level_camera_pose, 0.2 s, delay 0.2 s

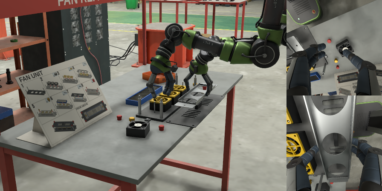R 253 559 1697, 0 100 1, 89 1 -46, 80, tips 0 -48 145, 12 49 147, -12 49 147. L 63 469 1405, 0 100 0, -80 0 -60, 44, tips 0 31 145, 12 -30 146, -12 -30 146. Base. Camera 647, 0 32 95, 100 1 0
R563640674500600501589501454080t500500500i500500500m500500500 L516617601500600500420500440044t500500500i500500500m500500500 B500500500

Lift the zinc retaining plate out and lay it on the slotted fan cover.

R564647674500600500589500454065t500522498i500481499m500481499 L515617601500600500420500440044t500501500m500501499
